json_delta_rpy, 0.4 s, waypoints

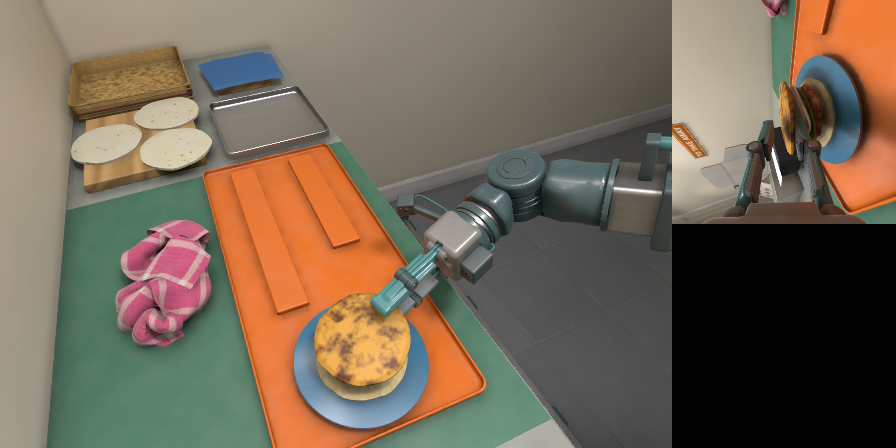R 400 487 84, -25 92 -31, 8 -30 -95, 26. Camera 169 643 498, 66 -26 -71, -38 -92 -2

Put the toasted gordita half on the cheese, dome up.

{"arm": {"position": {"x": 2.9, "y": -10.4, "z": -2.2}, "rotation": {"roll": -8.9, "pitch": -2.6, "yaw": 0.3}}}
